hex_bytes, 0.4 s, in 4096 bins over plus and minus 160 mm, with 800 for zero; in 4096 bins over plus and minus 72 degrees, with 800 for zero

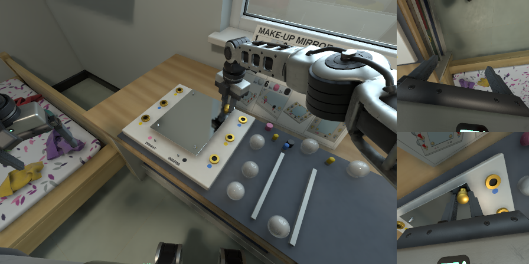R 110 443 470, 0 100 0, 65 0 -76, 25. L -363 354 214, 0 100 0, -84 0 -55, 104. Base. Head 5 52. Camera 510, 0 79 62, 100 0 0

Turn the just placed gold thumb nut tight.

7FD801800807806A73FFF8008008008008008000DF800800800800800
